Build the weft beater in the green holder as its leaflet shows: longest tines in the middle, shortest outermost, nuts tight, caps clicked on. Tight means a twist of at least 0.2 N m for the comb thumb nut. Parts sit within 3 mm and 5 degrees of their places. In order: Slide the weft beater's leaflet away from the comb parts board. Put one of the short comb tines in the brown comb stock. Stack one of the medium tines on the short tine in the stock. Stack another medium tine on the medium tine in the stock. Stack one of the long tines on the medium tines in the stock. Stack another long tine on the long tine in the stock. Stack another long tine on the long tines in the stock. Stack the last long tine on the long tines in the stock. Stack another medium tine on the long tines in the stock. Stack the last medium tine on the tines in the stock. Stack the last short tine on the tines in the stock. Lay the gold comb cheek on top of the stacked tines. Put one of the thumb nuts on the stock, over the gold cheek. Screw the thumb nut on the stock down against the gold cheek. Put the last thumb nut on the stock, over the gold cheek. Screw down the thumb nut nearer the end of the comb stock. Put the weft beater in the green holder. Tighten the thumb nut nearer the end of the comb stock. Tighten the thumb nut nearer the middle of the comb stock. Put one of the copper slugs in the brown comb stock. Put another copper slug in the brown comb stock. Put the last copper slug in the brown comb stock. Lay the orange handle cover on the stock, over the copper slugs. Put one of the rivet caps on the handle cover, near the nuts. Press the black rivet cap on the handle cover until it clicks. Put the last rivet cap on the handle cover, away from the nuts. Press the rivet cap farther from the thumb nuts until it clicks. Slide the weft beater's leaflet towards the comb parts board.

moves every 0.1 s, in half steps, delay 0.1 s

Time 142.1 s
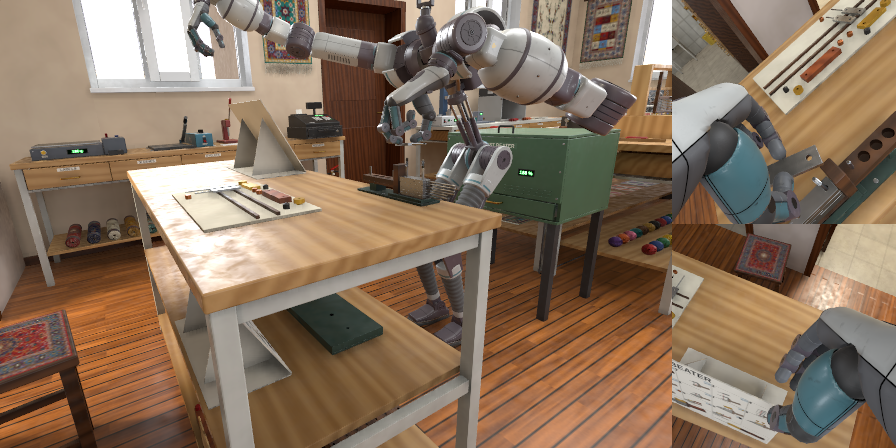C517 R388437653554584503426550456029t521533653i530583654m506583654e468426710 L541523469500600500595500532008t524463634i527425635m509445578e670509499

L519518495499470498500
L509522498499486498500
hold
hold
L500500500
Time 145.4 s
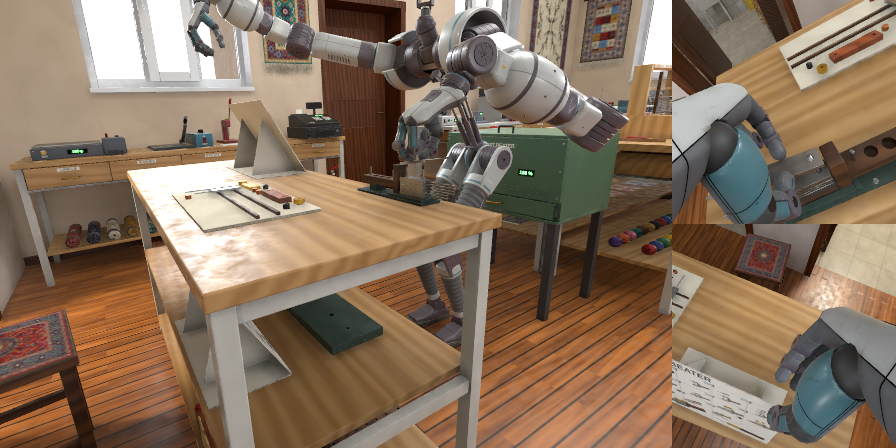C517 R388437653554584503426550456029t521533653i530583654m506583654e468426710 L546533467494599509585500553008t525463634i527425636m509445578e673519508

L500512500
L500512500
L500510500
L500510500
L500510500
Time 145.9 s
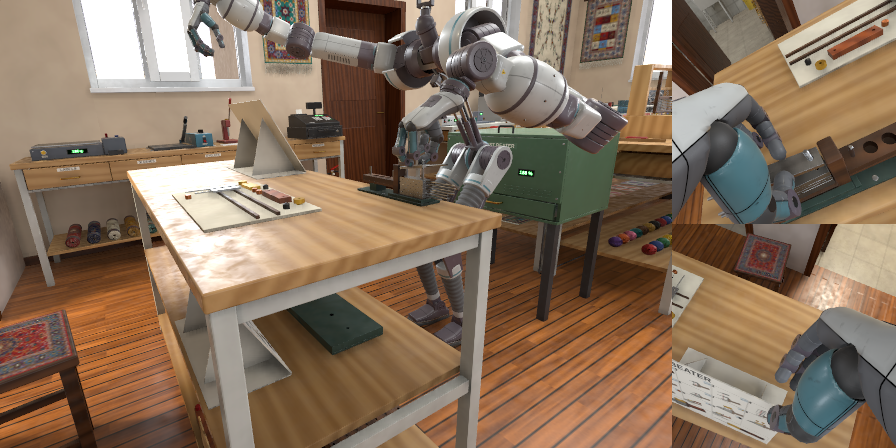C517 R388437653554584503426550456029t521533653i530583654m506583654e468426710 L546536467494599509585500553008t525463634i527425636m509445578e674520509

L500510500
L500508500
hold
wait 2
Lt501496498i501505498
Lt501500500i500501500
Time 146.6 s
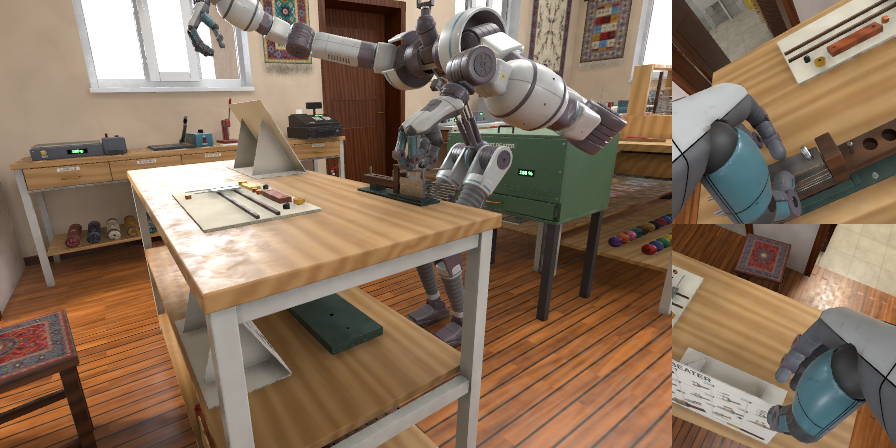C517 R388437653554584503426550456029t521533653i530583654m506583654e468426710 L546538467494599509585500553008t525463634i527425636m509445578e674521509

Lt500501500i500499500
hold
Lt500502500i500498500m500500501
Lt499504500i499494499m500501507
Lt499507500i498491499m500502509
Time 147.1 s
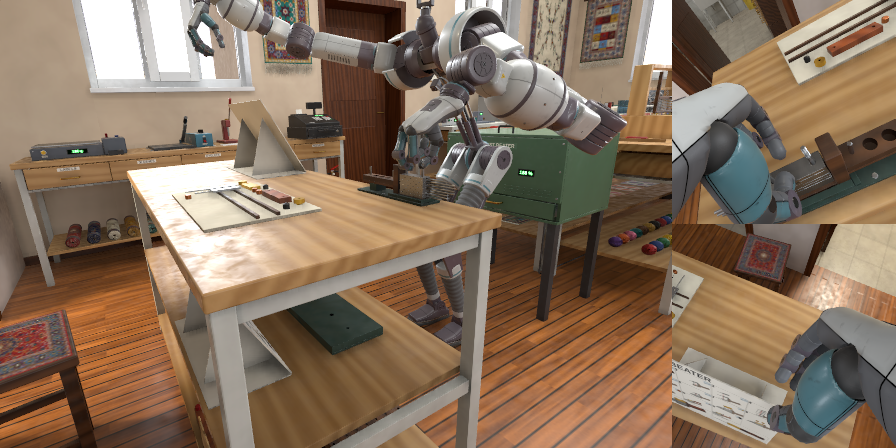C517 R388437653554584503426550456029t521533653i530583654m506583654e468426710 L546538467494599509585500553009t525464634i527424636m509445578e674521509

Lt499504500m500501509
Lm500500507
Lt500499500m500500503
Lm500499504
Lm500499504
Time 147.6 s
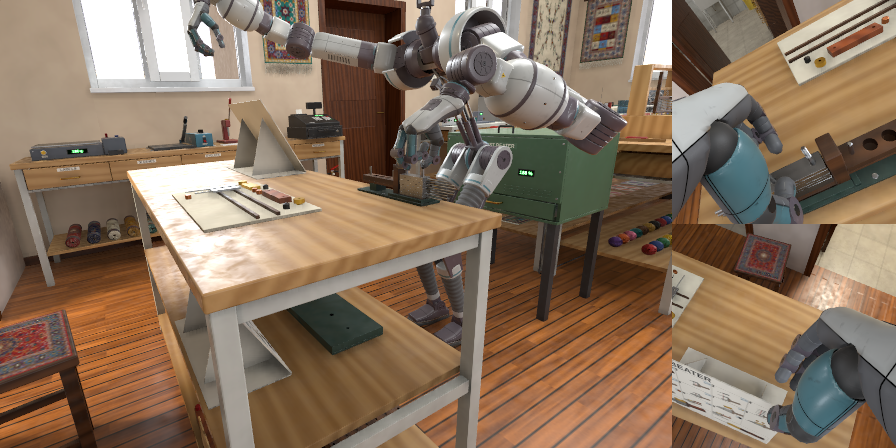C517 R388437653554584503426550456029t521533653i530583654m506583654e468426710 L546537467494599509585500553018t524469634i525415636m509447589e674521509

Li500501500m500499505
Lm500499505
Lm500499505
L500498500
L500484500
L500468500m499499502
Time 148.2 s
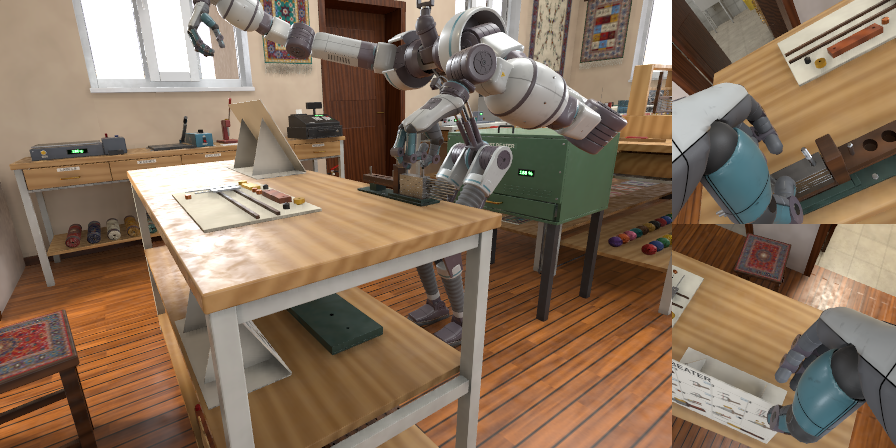C517 R388437653554584503426550456029t521533653i530583654m506583654e468426710 L546537468494599509585500553017t524468634i525416636m509446594e674521509

L499450498m500500499
L500450500m500500497
L498462501
L498480501
L500492500
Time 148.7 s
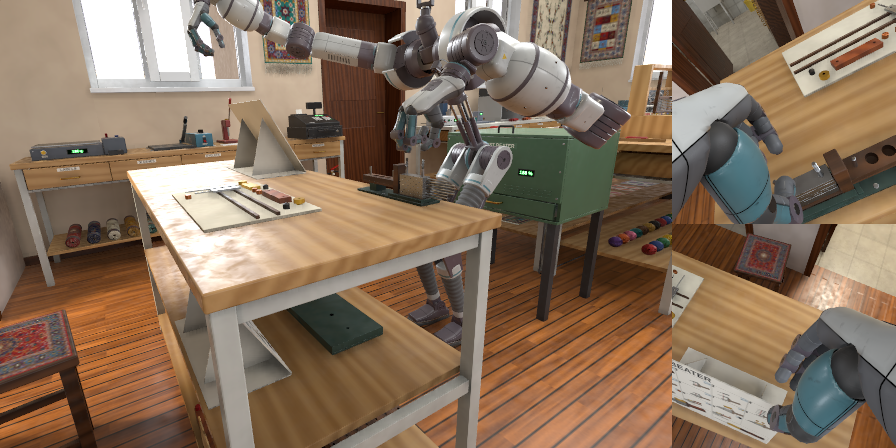C517 R388437653554584503426550456029t521533653i530583654m506583654e468426710 L546527467494599509585500553017t524468634i525416636m509445594e673517505

hold
hold
hold
Lt500501501i500498502
Lt500508510i498489512
Lt501520518i496473518
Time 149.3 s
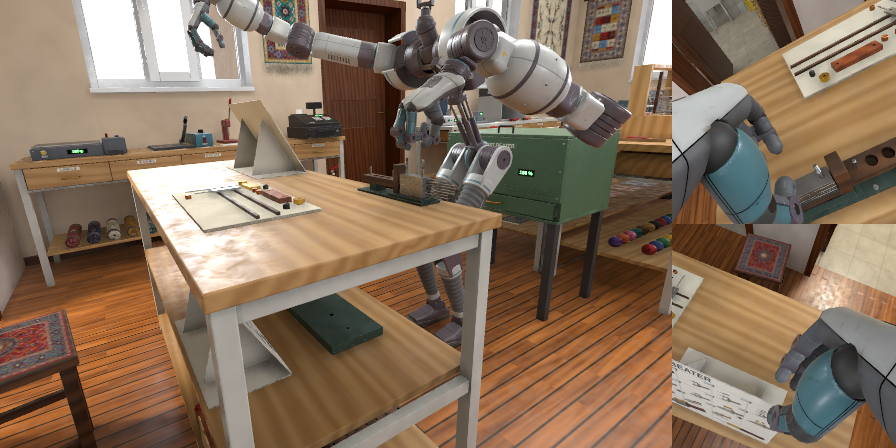C517 R388437653554584503426550456029t521533653i530583654m506583654e468426710 L546526468494599509585500553019t524469635i525414638m509445593e673516505

Lt501532517i497465513
Lt498534508i499471504
Li500487500
Lt497510499i500494499
Lt498505498
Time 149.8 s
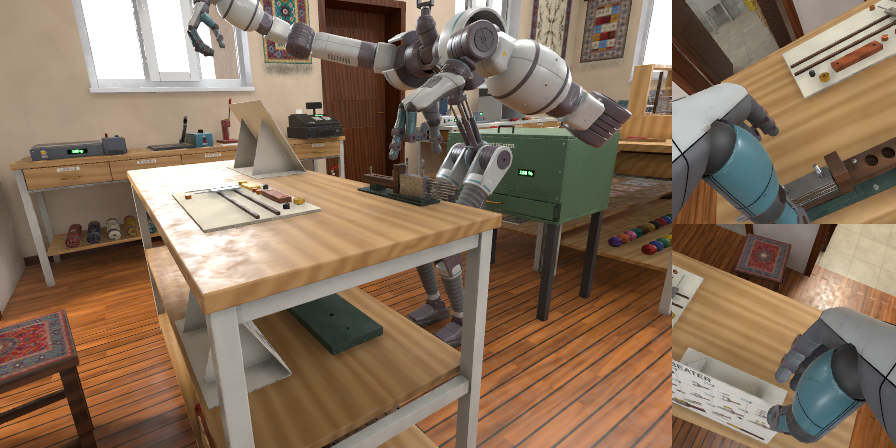C517 R388437653554584503426550456029t521533653i530583654m506583654e468426710 L546526468494599509585500553081t523510653i521372653m509445593e673516505

Lt499503499
L500496500t499495501i500502501
L497478500t500490502i500505502
L490464503500504500500t500487501i500508502
L466468512497512500500t500488500i500510501
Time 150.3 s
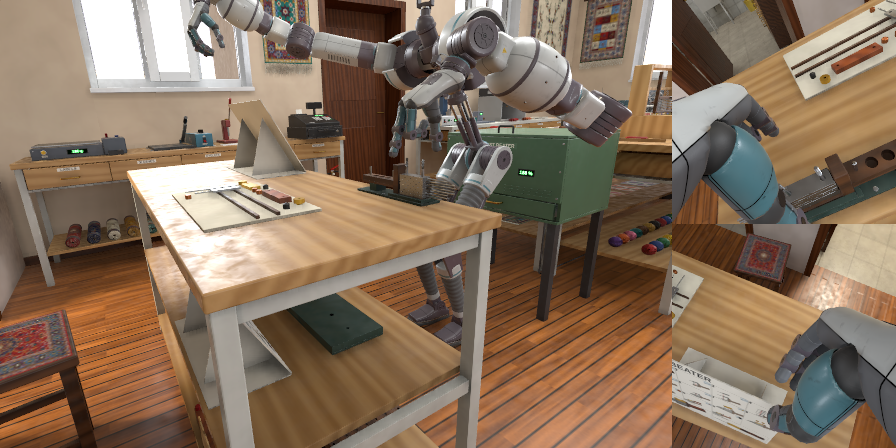C517 R388437653554584503426550456029t521533653i530583654m506583654e468426710 L545523468494599509585500553075t522506653i521375654m509445593e672515504

L444482523497520500500t500490500i500510500
L416492533496528498500t500490500i500510500e446458454
L403498539496534498500t500490500i500509500e440440446
L406502536496534498500t500489500i500510500e435448453
L416502533496530501500t500490500i500510500
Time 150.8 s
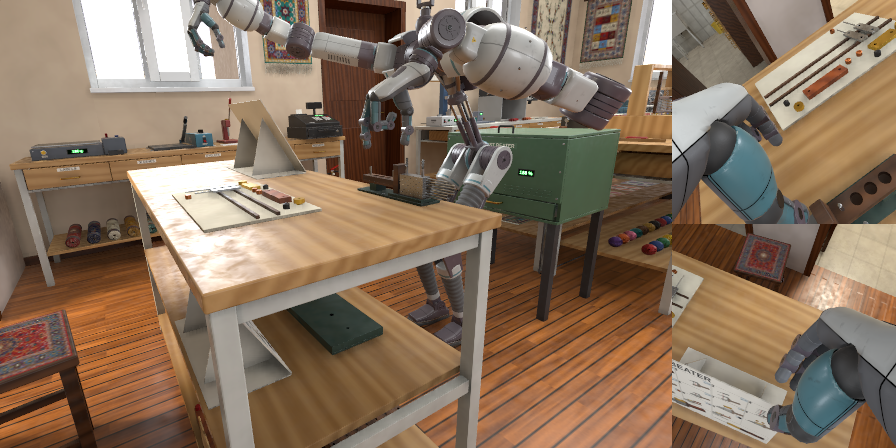C517 R388437653554584503426550456029t521533653i530583654m506583654e468426710 L527520475498600507595499532049t522488653i522392655m509445593e662504494

L419504533496528501500t500490500i500510500e416524489
L410502535496532501500t500492500i500510500e390560505
L401502540496536501500t500492500i501510500e374562511
L391504544493538501500t500491500i501511500e371544510
L389504545493538501500t500497500i501506500
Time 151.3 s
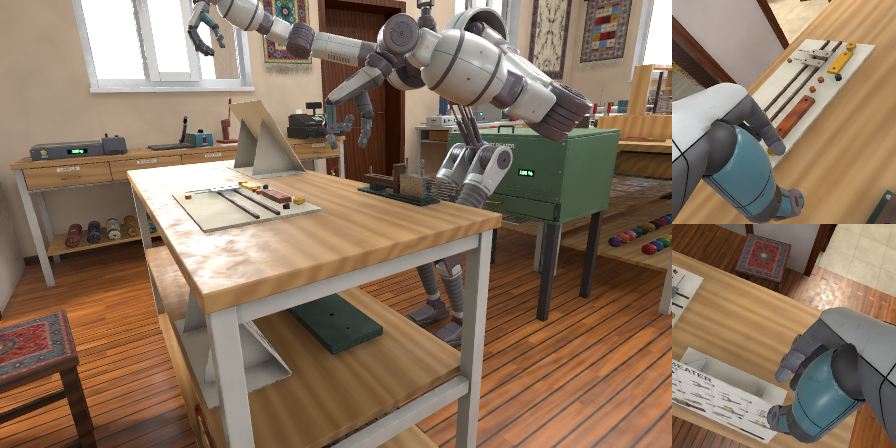C517 R388437653554584504426550456029t521533653i530583654m506583654e468426710 L505520484501600503600499504027t522474653i522408655m509445593e637509491

L389506548494538502500t500497500i500506500
L390508546493538504500t500499499i500504499
L389512545493540504500t501488497i502513497m500501497e375522534
L391516544493540504500t500498500i500501500m500501500e376516538
L390522546493540504500t500496500i500504500m500500499
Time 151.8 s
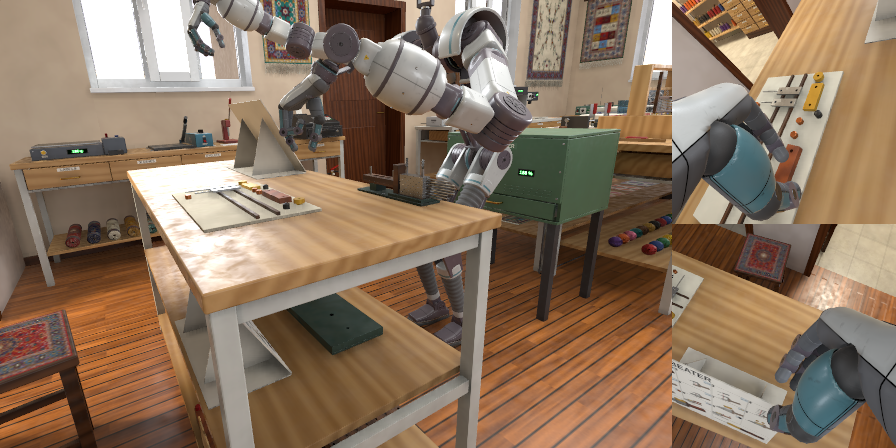C517 R388437653554584503426550456029t521533653i530583654m506583654e468426710 L476523495499600497595500469011t522465652i524421653m509446591e604515495

L391520544493538504500t500490498i501510498m500500497
L391524544494538505500t499502501i499496501m500500501
L391526544494538505500i499492501
L391530544494538505500
L391530544495538507500t500503500
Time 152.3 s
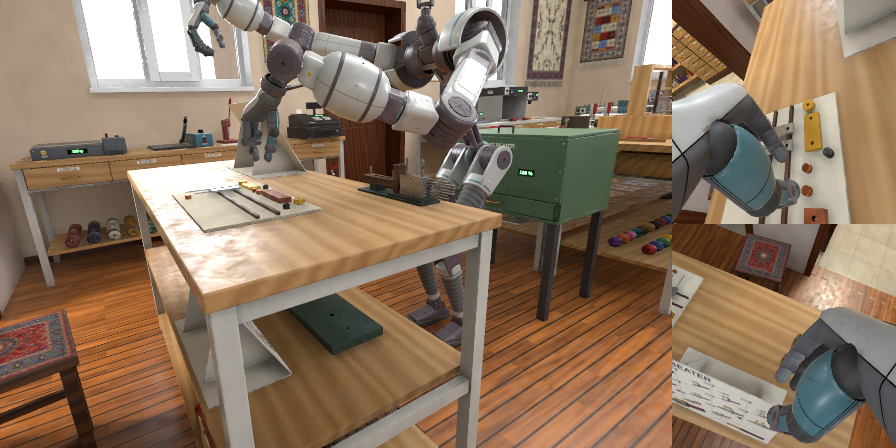C517 R388437653554584503426550456029t521533653i530583654m506583654e468426710 L447529506495600492579499438014t521466653i523417655m509446592e574513506

L395532543495538507500
L401530540495536507500
L414524534495530507500
L432520528497524505500
L453514518498516504500
